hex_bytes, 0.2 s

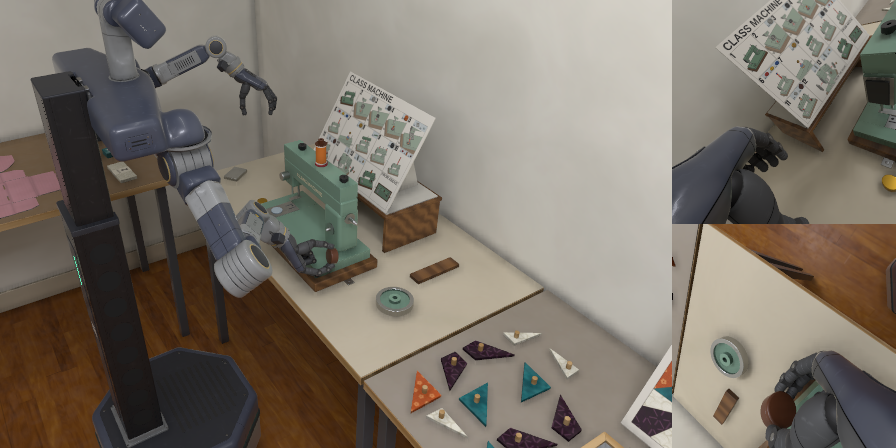R -10 987 1319, 93 15 34, -4 95 -31, 34, tips 14 22 124, 24 71 125, 6 72 125, -10 43 56, -22 42 51. L -249 827 1891, 3 99 -11, -100 3 -4, 69, tips 15 -5 124, 21 -89 126, 4 -89 126, -13 -89 122, -27 -89 109. Base. Camera 1879, 0 56 83, 100 -1 0

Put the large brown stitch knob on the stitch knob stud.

74175D7D58F87AC684CAC8008008008008008008008008008008008008008008007FC80180180080080048E800800800800800800800800800800800800800800800800800800
